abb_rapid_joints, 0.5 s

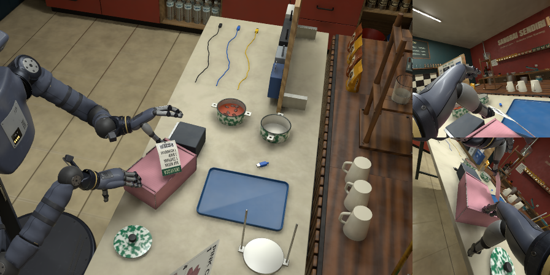R joints 40 47 -42 130 45 -68 27, 487 -106 76, 21 16 -96, 77 58 27, 96, tips 15 -13 123, 21 108 123, 4 110 124, -13 107 122, -28 104 102. L joints 43 11 -49 110 -42 -78 79, 636 60 218, 89 -5 -46, -44 -42 -79, 96, tips 16 8 123, 21 -106 124, 4 -106 126, -12 -106 122, -28 -105 102. Torso joints 632. Base. Camera 834 -1073 1280, -5 72 -69, 100 9 3
T_ROB_R: MoveAbsJ [40.3,46.7,-41.7,129.8,45.4,-67.7,26.6], vmax, fine, tool0;
T_ROB_R: g_MoveTo 96.0;
T_ROB_R: Set_thumb [14.6,-12.6,122.8];
T_ROB_R: Set_index [21.0,107.8,123.4];
T_ROB_R: Set_middle [4.0,110.0,123.9];
T_ROB_R: Set_ring [-12.7,106.8,121.6];
T_ROB_R: Set_little [-28.1,104.2,102.3];
T_ROB_L: MoveAbsJ [43.0,11.2,-48.5,110.4,-41.8,-78.3,79.0], vmax, fine, tool0;
T_ROB_L: g_MoveTo 96.0;
T_ROB_L: Set_thumb [16.1,8.2,122.5];
T_ROB_L: Set_index [21.0,-105.7,123.9];
T_ROB_L: Set_middle [4.2,-105.9,125.7];
T_ROB_L: Set_ring [-12.4,-106.4,121.6];
T_ROB_L: Set_little [-27.8,-104.8,101.8];
Set_torso [632.5];
Set_base [0.0,0.0,0.0];

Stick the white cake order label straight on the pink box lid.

T_ROB_R: MoveAbsJ [40.5,46.5,-42.2,129.2,46.1,-68.5,26.3], vmax, fine, tool0;
T_ROB_R: g_MoveTo 90.6;
T_ROB_R: Set_thumb [14.7,-12.8,122.8];
T_ROB_R: Set_index [21.1,103.9,124.7];
T_ROB_R: Set_middle [4.0,101.6,126.2];
T_ROB_R: Set_ring [-12.7,106.9,121.9];
T_ROB_R: Set_little [-28.0,104.1,102.5];
T_ROB_L: MoveAbsJ [47.5,7.5,-48.0,104.9,-40.3,-77.8,78.1], vmax, fine, tool0;
T_ROB_L: Set_thumb [16.3,8.3,122.5];
T_ROB_L: Set_index [20.9,-106.1,124.7];
T_ROB_L: Set_middle [4.3,-105.3,124.9];
T_ROB_L: Set_ring [-12.4,-106.6,121.5];
Set_base [0.1,0.0,0.0];
